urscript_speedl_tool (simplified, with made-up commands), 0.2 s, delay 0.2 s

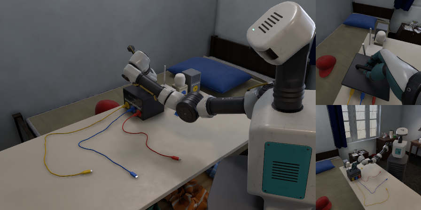R -84 616 1260, -40 86 32, 78 14 61, 7, tips 15 34 125, 21 58 126, 4 53 125, -12 51 121, -28 56 109. Base. Camera 767, 0 51 86, 100 1 0

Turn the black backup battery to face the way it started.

speedl(in_tool([0.001, -0.001, 0.002, 0.00, 0.00, 0.00]), a=5)
rq_move(255)
set_thumb([0.025, 0.122, -0.101])
set_index([-0.006, -0.073, -0.047])
set_middle([0.005, -0.039, -0.024])
set_ring([0.000, 0.000, 0.000])
set_little([0.002, -0.007, -0.002])
set_base([0.000, 0.000, 0.00])
